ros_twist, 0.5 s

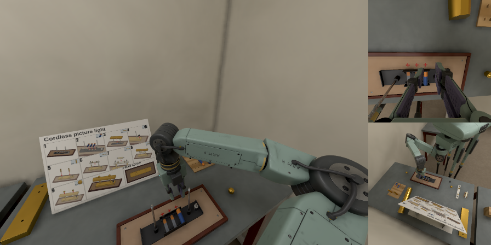R 554 60 89, 5 -9 -99, 53 -84 11, 26. Base. Camera 248 7 517, 91 7 -41, 8 -100 0

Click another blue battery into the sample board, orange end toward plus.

twist: {linear: {x: 0.226, y: -0.105, z: 0.015}, angular: {x: 0.09, y: 0.06, z: -0.01}}
gripper: {position: 0.026}
cmd_vel: {linear: {x: 0.000, y: 0.000}, angular: {z: 0.000}}
